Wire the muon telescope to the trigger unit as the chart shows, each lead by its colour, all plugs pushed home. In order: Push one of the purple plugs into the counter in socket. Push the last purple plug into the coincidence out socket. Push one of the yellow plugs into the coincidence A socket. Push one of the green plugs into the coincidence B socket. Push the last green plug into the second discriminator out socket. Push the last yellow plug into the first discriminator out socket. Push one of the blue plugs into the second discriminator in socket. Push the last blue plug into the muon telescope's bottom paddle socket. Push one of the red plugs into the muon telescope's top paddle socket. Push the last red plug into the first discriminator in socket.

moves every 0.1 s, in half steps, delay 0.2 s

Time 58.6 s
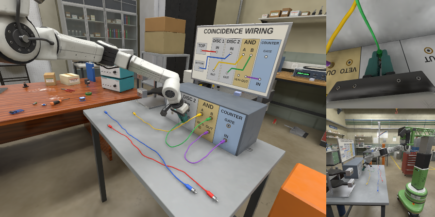C523 R533601456540586533436501577019e434516444

hold
hold
R479482489
R457466478500498500503
R437460484500486500500e461460516
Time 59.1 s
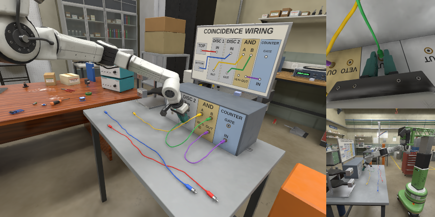C523 R532601456540586532436501577019e432515445

R429468498499474502500
R426478516499466502500
R427488530500462500500
R432498538500460500500e465496507
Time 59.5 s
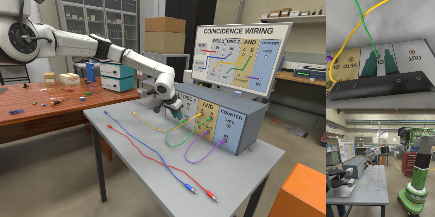C523 R519593454536586537427501569022e423508448

R436504543500462500503e472500504
R440506544502462501500e477500503
R440508544502462501500e480502502
R441508542500462500500
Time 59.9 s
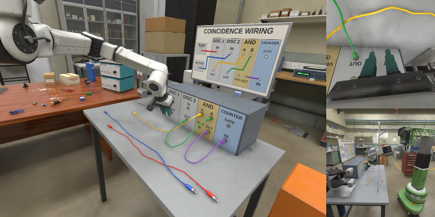C523 R505593462524586546411501546025e416508449

R441506542500462500500
R442506540500460500500
R443506541500462500503e482502501
R442506540499462502500
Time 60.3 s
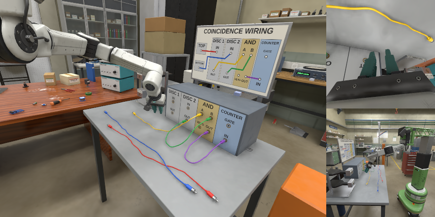C523 R492595471511585551402501519025e410510449

R442506540499462502500
R442508540500462500500
R439510541502462501500e483510499
R439512541502462501500e483508499
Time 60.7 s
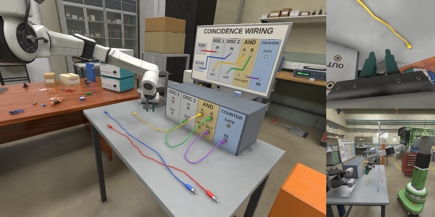C523 R480596480496586551400500491025e406512449

R439512541500462500500e487512499
R436516543500462500500e486516498
R439518541500464500500e490518498
R448520535500474500500e490516498
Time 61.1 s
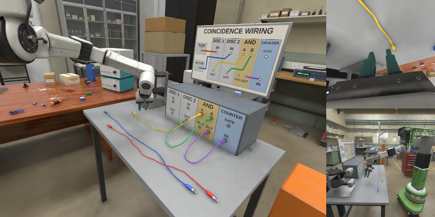C523 R467599489481585548407500464028e403514449

R460516527500484500500
R478510517502492501500
hold
hold
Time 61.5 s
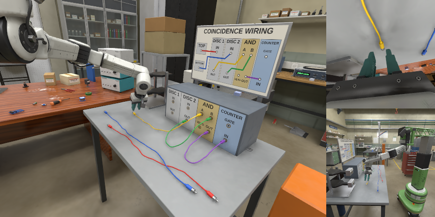C523 R457603496473585544415500448028e401517449

hold
hold
hold
R495518502
R491536507498502499500
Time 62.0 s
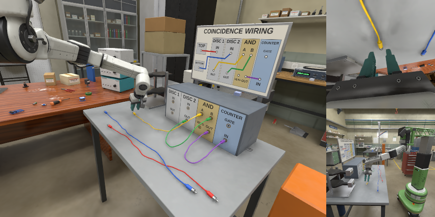C523 R457603496473585545415500448028e401517449

R492544508
R495534507
R499522502
hold
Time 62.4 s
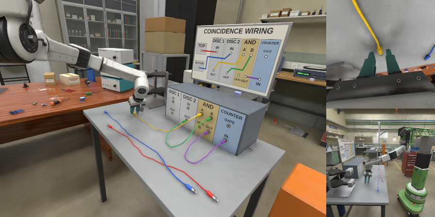C523 R455611497473586544414500448028e401522448

hold
R500500500500500500472
hold
hold
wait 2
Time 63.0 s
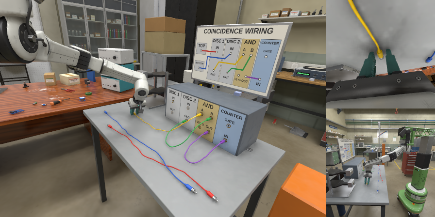C523 R455612498473585545414500448025e402523448

hold
hold
hold
R506478496500506500500
R513458495500512500500e489466506
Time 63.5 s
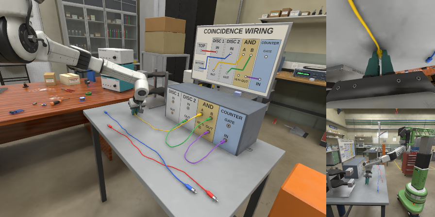C523 R455612498473585545414500448011e402523448

R518452493500524500500e486458507
R524458490500534500500
R529464488500540500500
R532470485500540500500
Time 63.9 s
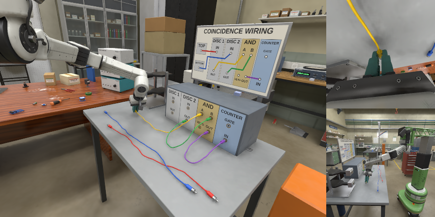C523 R458604496479585548408500460011e399516449

R536476483500540500500
R536480481500540500500e488476502
R537486479500540500500e493480501
R540492478500540500500e497486501
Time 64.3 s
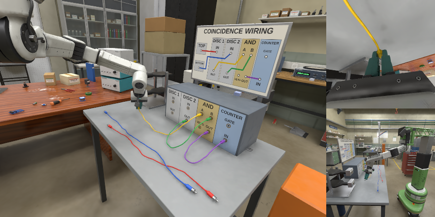C523 R465598493494585552401500488011e395511449

R540494478500540500500e496492500
R540496478500540500500e496492500
R539498480501540498500e500494500
R540500478500540500500
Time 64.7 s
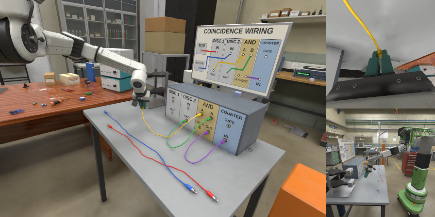C523 R473597489509585551402500518011e395509449

R542500479498540499500
R542500479498540499500
R544502479500540500500
R544504479500540500500e513500501
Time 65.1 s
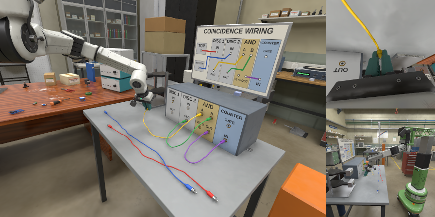C523 R482597484524586546411500545011e395508449

R545506480500540500500e514496502
R545506482501538498500e519500502
R542506483501528498500e517508501
R534504486500518500500e522508500
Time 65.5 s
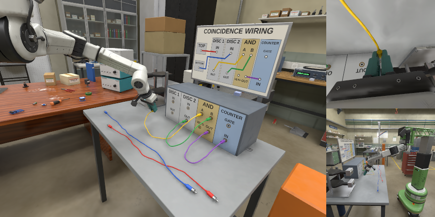C523 R491598480536585538428500569011e399508450

R521504492500510500500
hold
hold
hold
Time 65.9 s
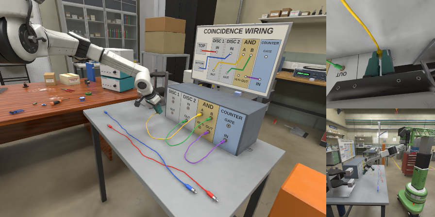C523 R498599478541585533437500578011e402510450

R524502495
R547506492
R558508492
R555506499500498500500
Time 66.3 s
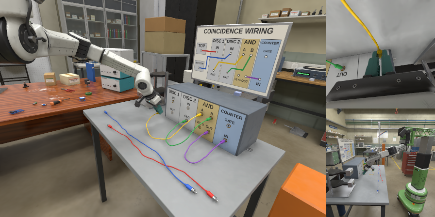C523 R501599477541585533437500578011e406511449

R543504505
R529502513e528502496
R520498515501500498500
R517498516
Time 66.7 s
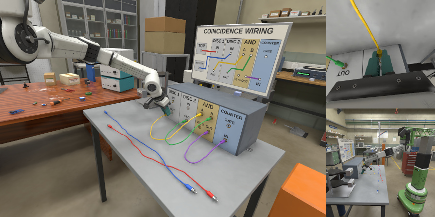C523 R511601477540585533436500577011e415514449

R519500517503500497500
R521500518504500495500
R519500517
R514500513504500495500
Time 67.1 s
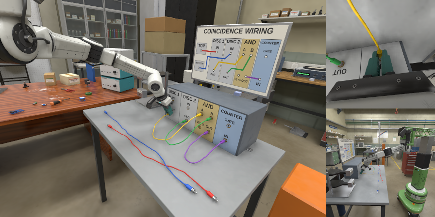C523 R514601480540585533436500577011e417515448

hold
hold
R509500508502500496500
R506500507501500498500
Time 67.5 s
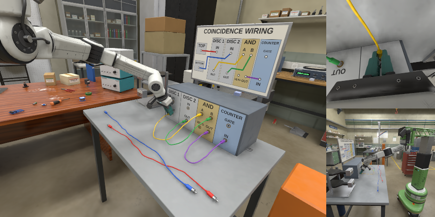C523 R514601480540585533436500577011e417515448

R501500503
R498498499500500500500
R499498497
hold
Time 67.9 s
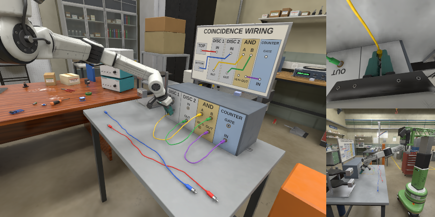C523 R514601480540585533437500577011e416515448

hold
R499498497500500500510
R499498497500500500508
hold
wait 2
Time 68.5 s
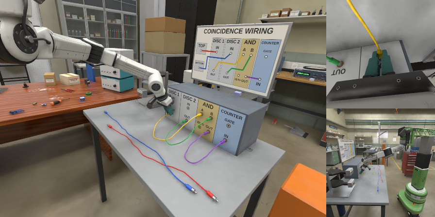C523 R514601480540585533436500577011e417515448

hold
R497500501
hold
hold
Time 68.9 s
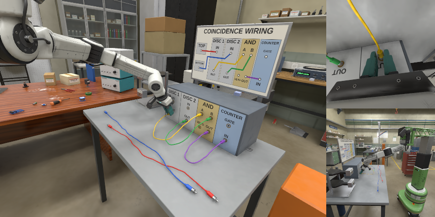C523 R513601479540586533436500577019e416514448

hold
R484482482
R469464461500502500500e462462508
R465456433500514500500e457448508
R474464408500526500500
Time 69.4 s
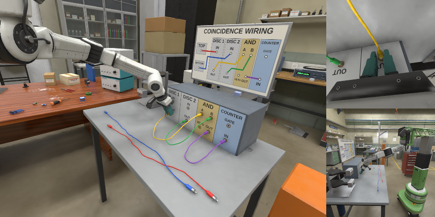C523 R511599477540586533437500577019e412511449

R490478391500534500500
R505490385497538501500e493486501
R515502387499540502500e511494500
R519506389500540500500e520498500
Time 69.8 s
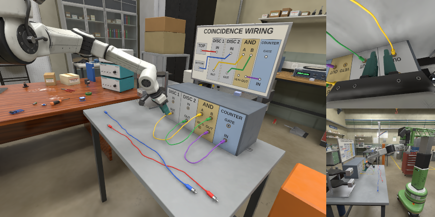C523 R507592458546585525452500588019e407505450

R520506391500540500500e524502499
R521508394498540499500e531502498
R521506394498540499500
R519506395499538502500
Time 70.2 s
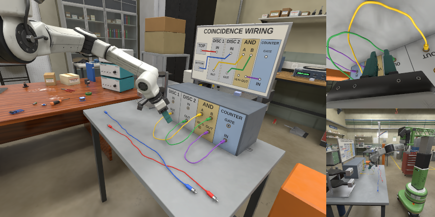C523 R511593434551585511480500598019e412505450

R518506397500538500500
R518506397500540500500e549502492
R518506397500540500500e554500490
R519506395500540500500e560502486
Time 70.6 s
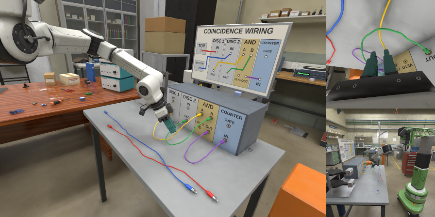C523 R515595413552585496508500600019e421506448

R517508394500538500500e561506485
R516508391500538500500
R516508390500540500500
R518510390499540502500
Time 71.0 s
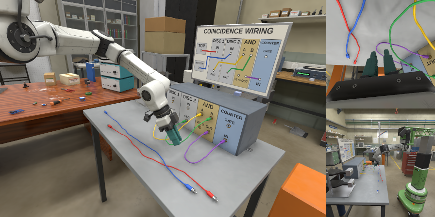C523 R519596390548586482536500593019e434507445

R518516390499538502500e576518465
R515522393498536499500e573520461
R511522411498526499500e559526464
R509520437500516500500e543524470
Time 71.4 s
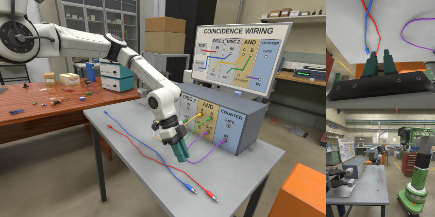C523 R522599367540586468561500579019e450511437

R505512467e521512485
hold
hold
hold
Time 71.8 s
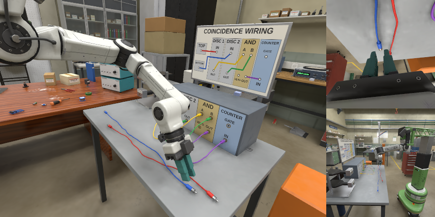C523 R524603356537586464569500572019e456514433

R505518493500502500500
R509536489501504498500
R509542489
R507536494
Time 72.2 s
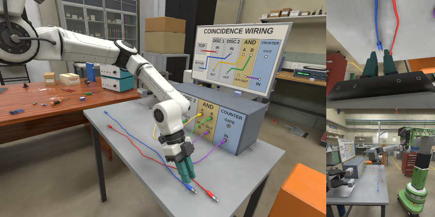C523 R525607355537586464570500571019e457517432

R503522499
R500508500
hold
R500500500500500500481
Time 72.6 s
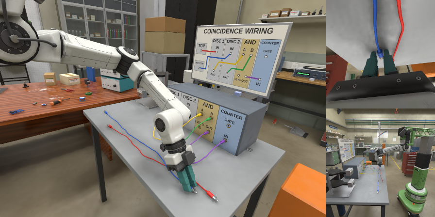C523 R526612354537586464570500571019e458521431

hold
hold
hold
hold
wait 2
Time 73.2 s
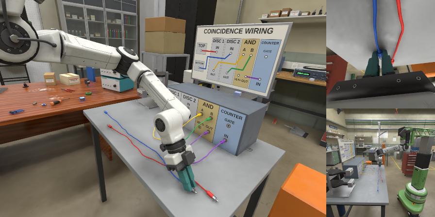C523 R526612354537586464570500571011e458521431

hold
R501474509500496500500e497478507
R500450520500490500500e489462517
R503432534500478500500e479452524
R501430544498468499500e469456526
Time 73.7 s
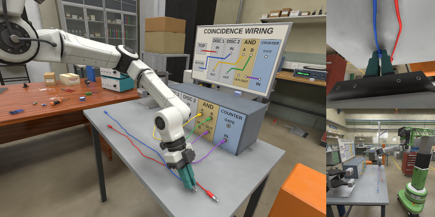C523 R526607356538586465568499574011e457517432

R501434555500464500500e464456528
R499444563500462500500
R501456570500462500500
R498466575500462500500
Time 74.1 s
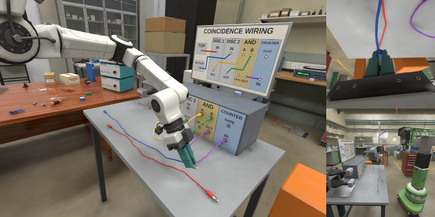C523 R526593367546585475547500588011e450509438

R498472577500462500500e459484520
R497474575500462500500e462482519
R497474575500462500500e465482516
R497474575500462500500
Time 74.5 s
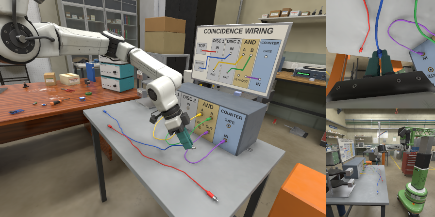C523 R526587383551585489521500598011e440505443

R494476576502462501500
R497476575502464501500
R498480575500464500500
R499482578500462500500e480488507
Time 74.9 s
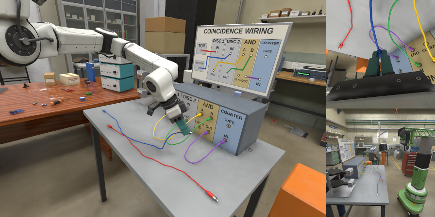C523 R525582399552585503494500600011e433503445

R501486581500462500500e487490505
R502490581500462500500e488490503
R503496584500462500500
R506496583502462501500
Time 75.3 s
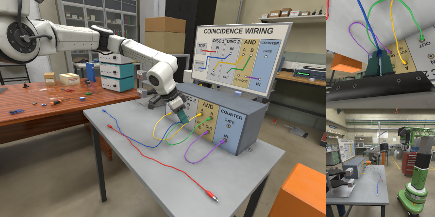C523 R525579416549585517467500594011e429501446

R507502586502462501500
R510504585500466500500e506504501
R511506572500474500500
R508506553500482500500
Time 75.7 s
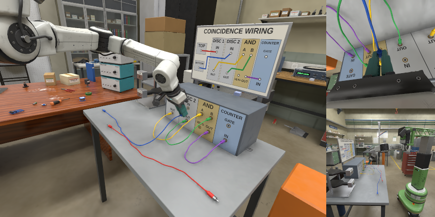C523 R527579434542586530443500582011e429502447

R505504528
hold
hold
hold
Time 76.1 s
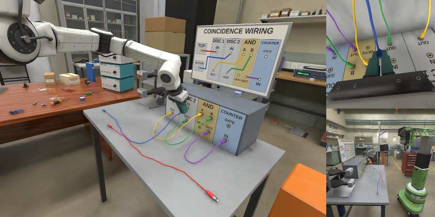C523 R528580441540586533436500577011e430503446

R499504523
R500508546
R502510557501500498500
R508508553e493506501
R513504540
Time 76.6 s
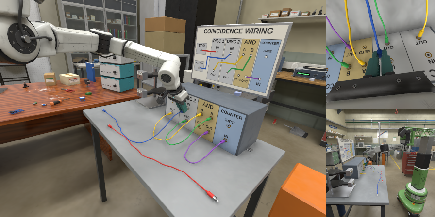C523 R528581447540586533437500577011e428505447

R520500526
R520502515
R518500514503500497500
R520500515
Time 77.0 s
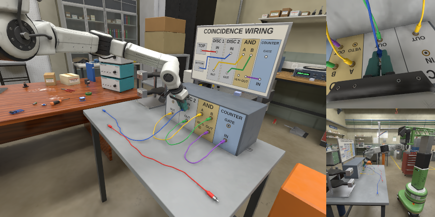C523 R531582455540585533436500577011e430506446

R523500518504500495500
hold
R516502513
hold
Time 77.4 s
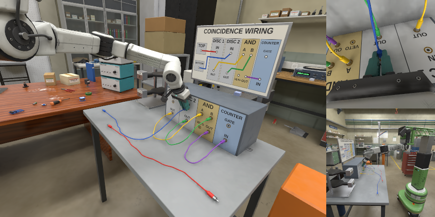C523 R533582456540585534436500577011e431507446

hold
hold
R517502516
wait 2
R513502510504500495500
R507500505502500496500
R502500501501500498500
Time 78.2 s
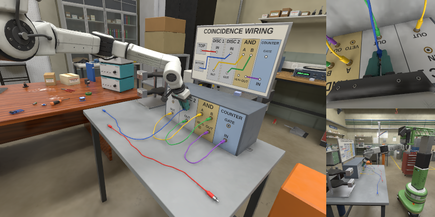C523 R533582456540585534436500577011e431507446

R499500497500500500500
R499500497
hold
hold
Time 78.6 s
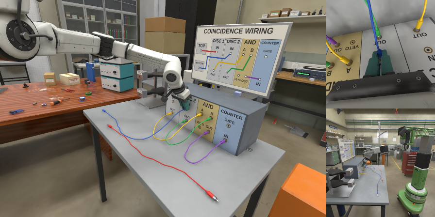C523 R533582456540585534436499577011e431507446

R499500497497500501510
R499500497497500501509
hold
hold
R498498499
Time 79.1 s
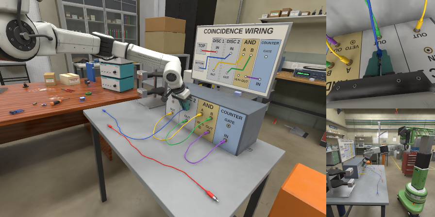C523 R532582456540586533436500577016e431507446

hold
hold
hold
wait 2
R479482487
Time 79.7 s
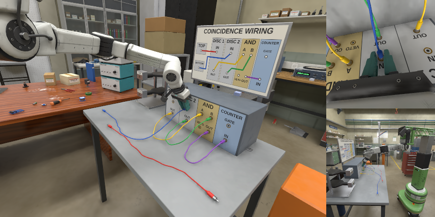C523 R532582456540586533436500577020e430507446

R454466476500498500503
R421462482503486499500e442458514
R399474496500472500500e433464515
R389492520500464500500e425480512
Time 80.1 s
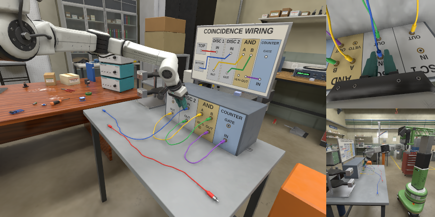C523 R523577453539585535433500575020e423502448

R390508538500460500504e429496509
R394520546500458500500e435500505
R397524548500460500500
R402522547502460501500
